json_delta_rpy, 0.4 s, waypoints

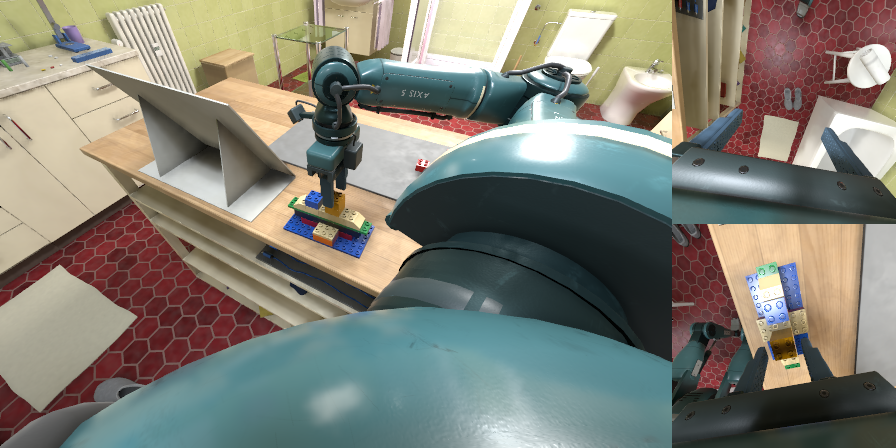R 335 -336 120, 0 0 -100, 28 -96 -1, 47. L 611 238 317, 0 0 -100, -25 97 0, 110. Base. Head -48 49. Camera 81 -58 462, 44 -48 -76, -74 -67 0

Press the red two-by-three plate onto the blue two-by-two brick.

{"right": {"position": {"x": -11.7, "y": -73.0, "z": 30.4}, "rotation": {"roll": 0.1, "pitch": 0.0, "yaw": -11.1}}, "left": {"position": {"x": -0.1, "y": 0.1, "z": -0.2}}, "base": {"forward": 0.1, "left": 0.0, "turn_left": 0.0}}
